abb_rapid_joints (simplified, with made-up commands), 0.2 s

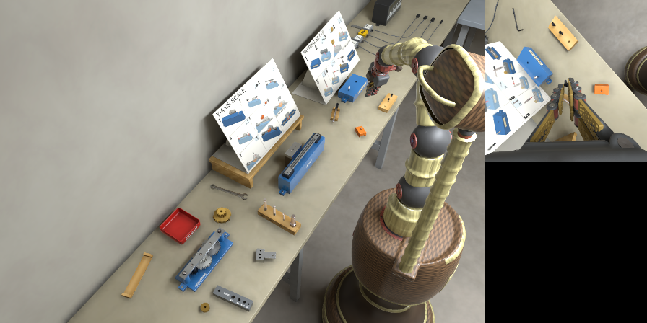R joints 57 6 19 102 2 31 -102, 369 -514 179, 21 -30 -93, -65 67 -36, 8. Torso joints 168. Base. Camera 13 1050 1472, 38 -54 -75, -86 -51 -7
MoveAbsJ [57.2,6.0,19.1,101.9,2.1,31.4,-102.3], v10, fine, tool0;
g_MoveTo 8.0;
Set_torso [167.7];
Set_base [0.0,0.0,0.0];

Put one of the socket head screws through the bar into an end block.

MoveAbsJ [52.4,1.5,20.4,106.7,2.4,29.2,-116.3], v300, fine, tool0;
g_MoveTo 0.0;
Set_base [-0.1,0.1,0.0];
